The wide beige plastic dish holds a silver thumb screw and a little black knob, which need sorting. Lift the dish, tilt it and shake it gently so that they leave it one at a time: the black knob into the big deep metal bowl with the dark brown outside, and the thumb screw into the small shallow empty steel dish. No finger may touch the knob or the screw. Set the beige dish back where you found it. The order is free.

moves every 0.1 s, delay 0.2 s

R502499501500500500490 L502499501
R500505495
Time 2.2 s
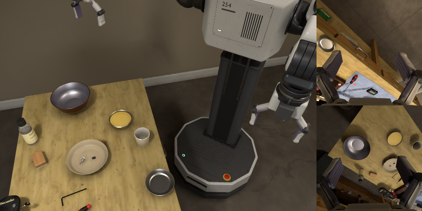C547 R438619467500600500585500447096e474544535 L573634352500600500585500447096e610540410

R497513485499501499482
R492525472498502498500 L501500500
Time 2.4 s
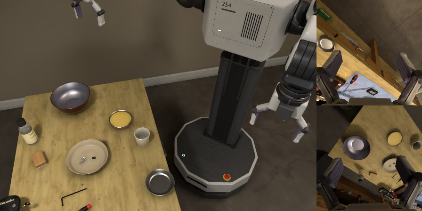C547 R438619467500600500585500447088e474544535 L573634352500600500585500447096e610540410

R489535461496504496490
R487542456495504496500
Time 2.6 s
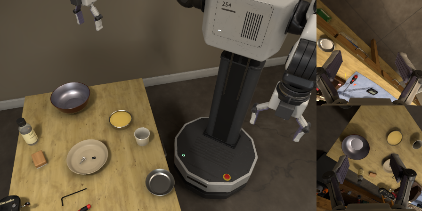C547 R437623464501600499584499447076e474544531 L573634352500600500585500447096e610540410

R487543455495504496490
R487543456495504496500
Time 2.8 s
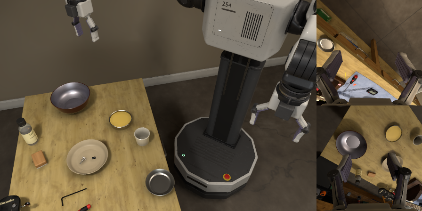C547 R434630456504600497583495444066e471545522 L573634352500600500585500447096e609540410

R488543456494505496490
R488544456493505496500
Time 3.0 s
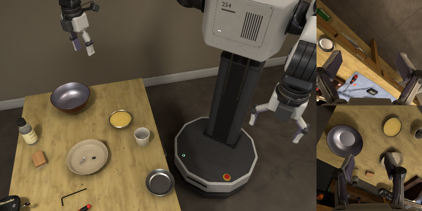C547 R431639447507600495581491442057e469549511 L573634352500600500585500447096e609540410

R488544456493505495491
R488545456493506494500
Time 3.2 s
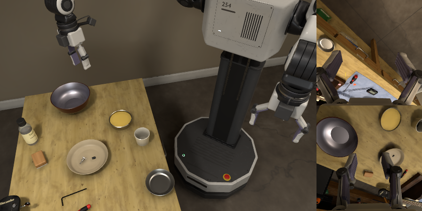C547 R429648438510599492579487440047e466554500 L573634352500600500585500447096e609540410

R489545457493506494490
R490547458492507494500
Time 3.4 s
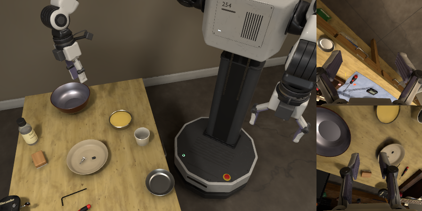C547 R426657429514598488576481438038e464561491 L573634352500600500585500447096e609539411

R491548458492507494500
R492549460491508493500
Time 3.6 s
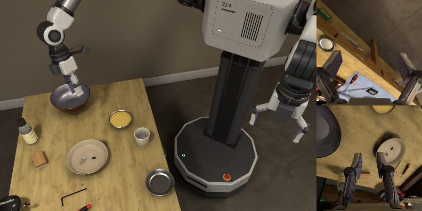C547 R423666421518597483573476436028e462570482 L573634352500600500585500447096e609539410

R493550462489509491500
R496546469488510490500
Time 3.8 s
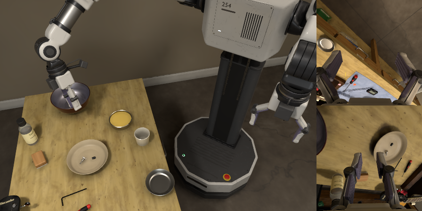C547 R421675412521595478568470434028e460581474 L573634352500600500585500447096e610539411

R500539478489509491500
R502526488492507493500
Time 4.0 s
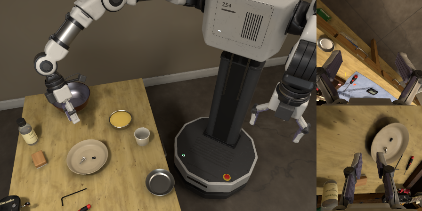C547 R420685405526592471562461432028e459595468 L573634352500600500585500447096e610539411

R502511496495504497500
hold
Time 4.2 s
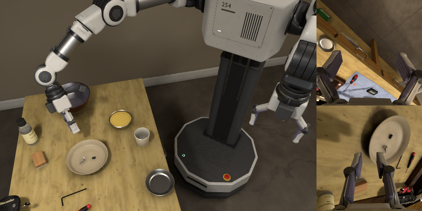C547 R420693401530588464555453431028e458607466 L573634352500600500585500447096e610539411

hold
hold
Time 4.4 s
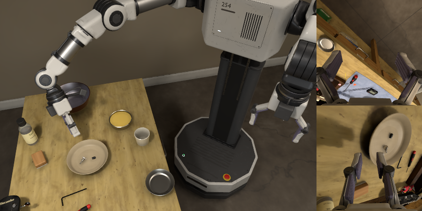C547 R419695400531587461553450431028e458611466 L573634352500600500585500447096e610539411

hold
hold
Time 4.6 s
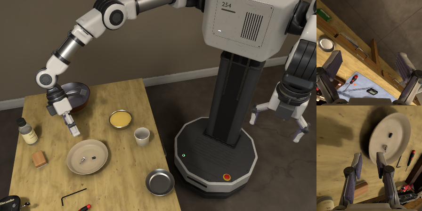C547 R420694400531587461553450431028e458610466 L573634352500600500585500447096e610539411

R503498501
R504498502
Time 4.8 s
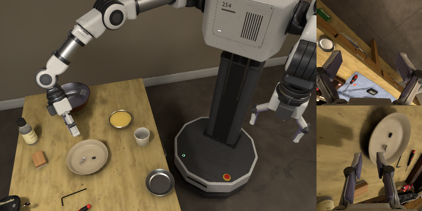C547 R419695400531587461553450431028e458610466 L573634352500600500585500447096e610539410

hold
hold
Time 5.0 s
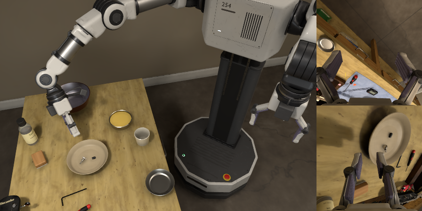C547 R420694400531587460553450431028e458610466 L573634352500600500585500447096e610539410

R502498501
hold
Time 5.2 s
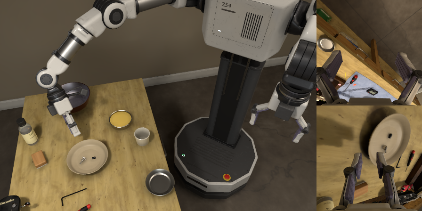C547 R420694400531587460553450431028e458609466 L573634352500600500585500447096e610539411

R502501500
R502509495
R504518489
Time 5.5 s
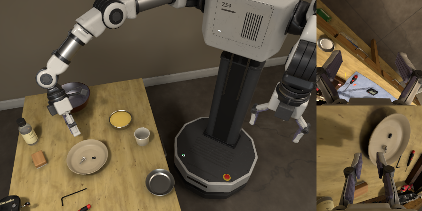C547 R420694400531587461553450431028e458609466 L573634352500600500585500447096e610539411

R506523488
R508521490
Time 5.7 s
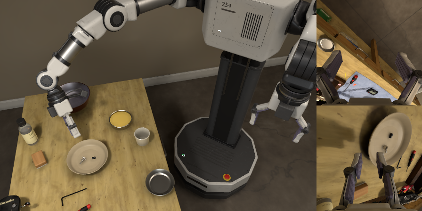C547 R420697399531587461553450431028e458612466 L573634352500600500585500447096e610539411

R508516493
R506510496499501500492 L502499501
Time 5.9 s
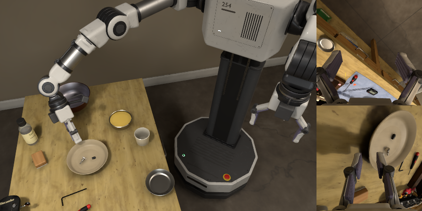C547 R421702396531587461553450431028e460619464 L573634352500600500585500447096e610539411

R504504499
hold
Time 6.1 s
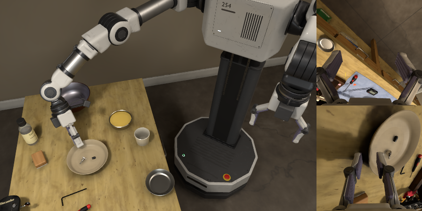C547 R422705395531587461553450431028e461624463 L573634352500600500585500447096e610539411

hold
hold
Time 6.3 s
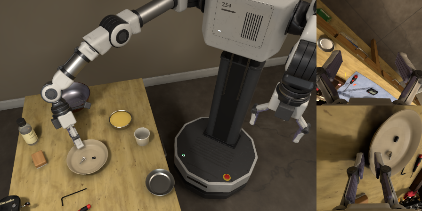C547 R422706394531586460552450431020e461626462 L573634352500600500585500447096e610539411

R502498502500500501480
hold
R503498502
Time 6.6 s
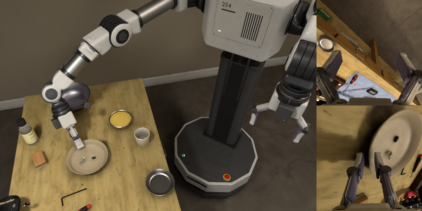C547 R422706394531586460552450431020e461626462 L573634352500600500585500447096e610539410

hold
hold
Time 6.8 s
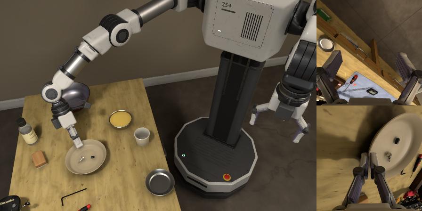C547 R422706394530587460553450431002e461625462 L573634352500600500585500447096e610539410

hold
hold
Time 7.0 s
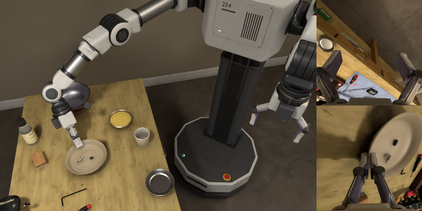C547 R422706394530587460553450431002e461625462 L573634352500600500585500447096e610539410

hold
hold
R504498503
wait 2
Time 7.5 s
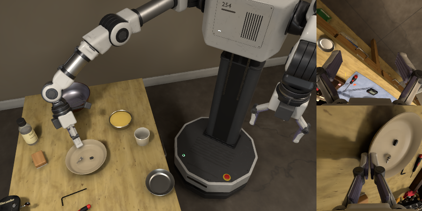C547 R422706394530587460553450431002e461625462 L573634352500600500585500447096e610539410

hold
R503492501
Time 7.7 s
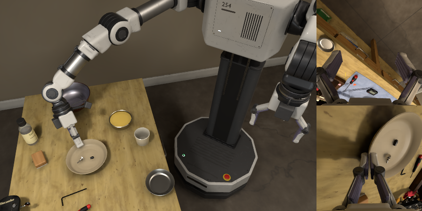C547 R422706395530587460553450431002e461624462 L573634352500600500585500447096e610539410

R503485501
R502473501
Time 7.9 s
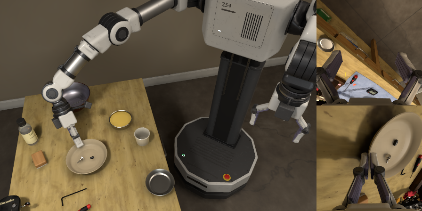C547 R422706395530587460553450431002e461624462 L573634352500600500585500447096e610539410

R502465502
R502459502
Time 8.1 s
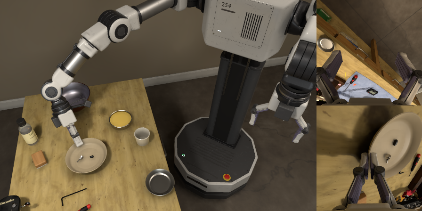C547 R423703394530587460553450431002e461621462 L573634352500600500585500447096e610539410

R502461502
R502468502
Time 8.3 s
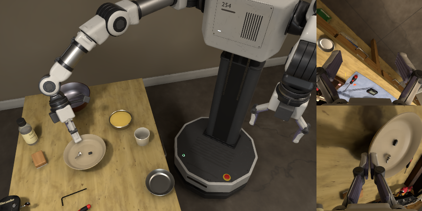C547 R423696394530587460553450431002e460614463 L573634352500600500585500447096e610539411

R502478501
R502488501
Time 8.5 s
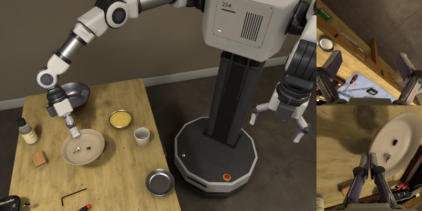C547 R422688395530587460553450431002e460607463 L573634352500600500585500447096e610539410

R502495501
hold
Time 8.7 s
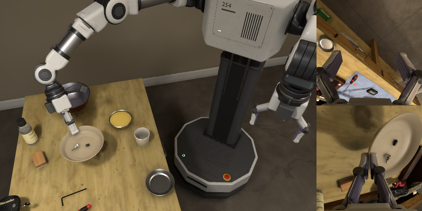C547 R423685395530587460553450431002e460604464 L573634352500600500585500447096e610539410

hold
hold
hold
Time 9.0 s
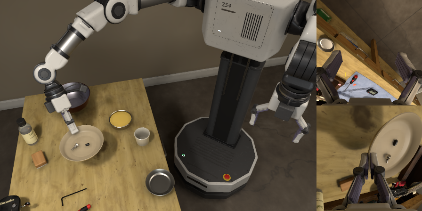C547 R423685395530587460553450431002e460603464 L573634352500600500585500447096e610539410

R501498501
hold
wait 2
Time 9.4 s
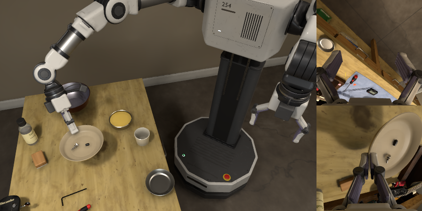C547 R422684395530587460553450431002e460604464 L573634352500600500585500447096e610539410

R503498502496500504500
R505498502493500509500
R506497503492500512500
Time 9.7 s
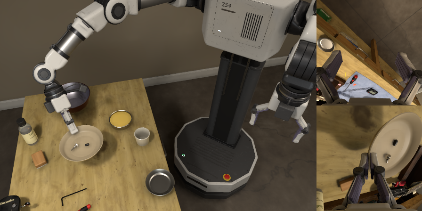C547 R422685394530587460553450431002e460604464 L573634352500600500585500447096e610539410

R506496503493499512500
R505497503493499511500
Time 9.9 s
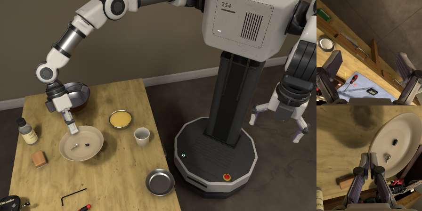C547 R423685395525586456555450433002e460599465 L573634352500600500585500447096e610539410

R504498502494500509500
R503498502496500507500
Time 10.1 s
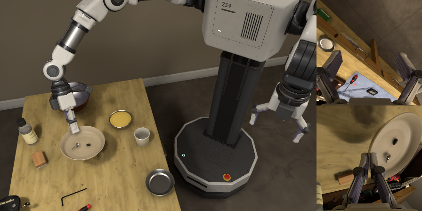C547 R424684395518586452560452436002e461593467 L573634352500600500585500447096e610539410

R502498502497500505500
R502498502498500504500
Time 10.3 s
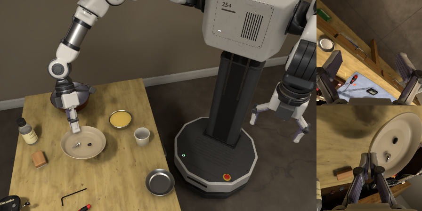C547 R424684395512585449563453438002e461589468 L573634352500600500585500447096e610539410

R502499502498500502500
R501499501497500501500
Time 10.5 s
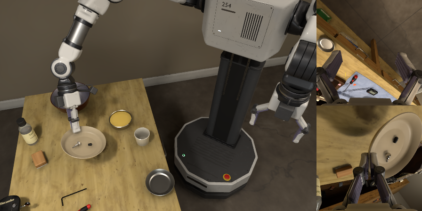C547 R424684395509584447565455439002e461587469 L573634352500600500585500447096e610539410

R501501501496499499500
R501501501495499497500
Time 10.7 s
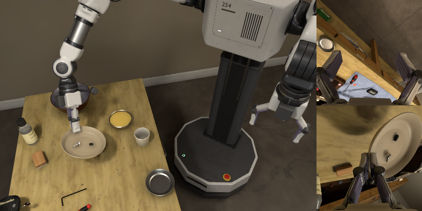C547 R424684396507584446566455439002e462586469 L573634352500600500585500447096e610539410

R500502502495499496500
R500502502495499497500
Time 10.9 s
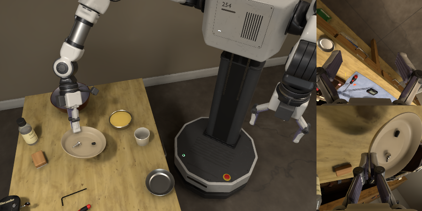C547 R424685396508583444566454441002e461587470 L573634352500600500585500447096e610539410

R501502502495500498500
R501500501496500499500
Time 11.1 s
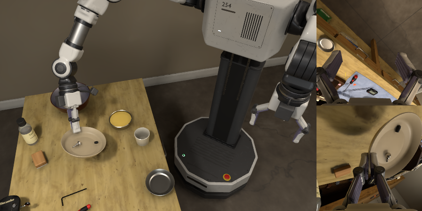C547 R424685396510581442565450443002e460588470 L573634352500600500585500447096e610539410

R502500502
R504499504
